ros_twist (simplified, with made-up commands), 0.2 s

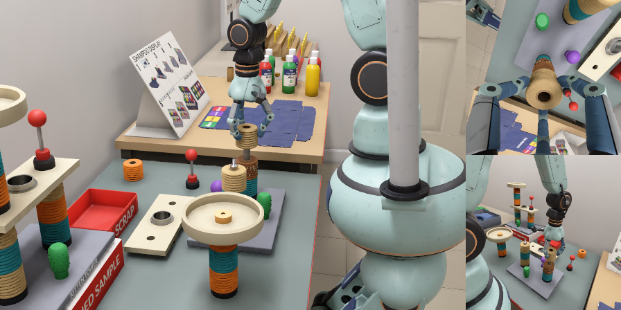R 301 -58 212, 0 0 -100, 99 14 0, 50, tips 0 -33 146, 29 16 146, -28 16 146. Base. Camera -96 1153 706, 31 -86 -40, -94 -34 0

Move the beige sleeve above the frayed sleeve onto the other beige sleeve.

twist: {linear: {x: -0.007, y: 0.059, z: 0.182}, angular: {x: 0.00, y: 0.00, z: 0.00}}
gripper: {position: 0.035}
thumb: {thumb_x: 0.000, thumb_y: 0.000, thumb_z: 0.000}
index: {index_x: 0.000, index_y: 0.000, index_z: 0.000}
middle: {middle_x: 0.000, middle_y: 0.000, middle_z: 0.000}
cmd_vel: {linear: {x: 0.000, y: 0.000}, angular: {z: 0.00}}
